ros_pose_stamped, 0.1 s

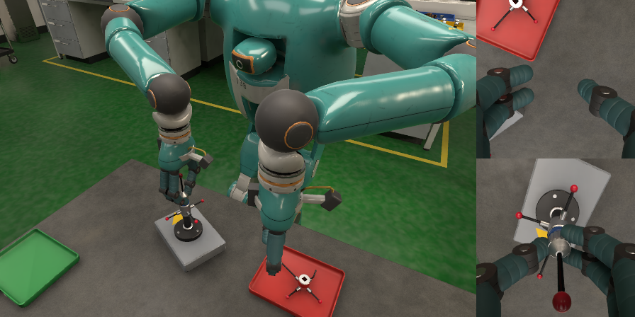R 500 56 151, 0 0 -100, 99 12 0, 7, tips 0 -12 145, 12 13 146, -12 12 146. L 550 311 204, 1 0 -100, 87 49 1, 39, tips 0 29 146, 12 -28 147, -12 -27 146. Base. Camera 831 455 613, -64 -49 -59, -60 80 -1
right_pose: {position: {x: 0.5001, y: 0.0560, z: 0.1513}, orientation: {x: 0.663, y: 0.748, z: 0.001, w: 0.000}}
right_gripper: {position: 0.0075}
right_thumb: {thumb_x: 0.0000, thumb_y: -0.0122, thumb_z: 0.1446}
right_index: {index_x: 0.0115, index_y: 0.0126, index_z: 0.1463}
right_middle: {middle_x: -0.0115, middle_y: 0.0121, middle_z: 0.1462}
left_pose: {position: {x: 0.5497, y: 0.3113, z: 0.2038}, orientation: {x: 0.504, y: 0.863, z: 0.003, w: 0.003}}
left_gripper: {position: 0.0392}
left_thumb: {thumb_x: 0.0000, thumb_y: 0.0287, thumb_z: 0.1456}
left_index: {index_x: 0.0115, index_y: -0.0278, index_z: 0.1467}
left_middle: {middle_x: -0.0115, middle_y: -0.0274, middle_z: 0.1465}
base: {forward: 0.0000, left: 0.0000, turn_left: 0.000}

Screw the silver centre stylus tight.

right_pose: {position: {x: 0.5009, y: 0.0566, z: 0.1523}, orientation: {x: 0.817, y: 0.576, z: 0.001, w: 0.001}}
right_gripper: {position: 0.0000}
right_thumb: {thumb_x: 0.0000, thumb_y: 0.0167, thumb_z: 0.1265}
right_index: {index_x: 0.0115, index_y: -0.0127, index_z: 0.1329}
right_middle: {middle_x: -0.0115, middle_y: -0.0133, middle_z: 0.1336}
left_pose: {position: {x: 0.5496, y: 0.3112, z: 0.2034}, orientation: {x: 0.504, y: 0.863, z: 0.003, w: 0.003}}
left_gripper: {position: 0.0395}
left_thumb: {thumb_x: 0.0000, thumb_y: 0.0285, thumb_z: 0.1455}
left_index: {index_x: 0.0115, index_y: -0.0279, index_z: 0.1466}
left_middle: {middle_x: -0.0115, middle_y: -0.0273, middle_z: 0.1464}
base: {forward: 0.0000, left: -0.0001, turn_left: 0.000}
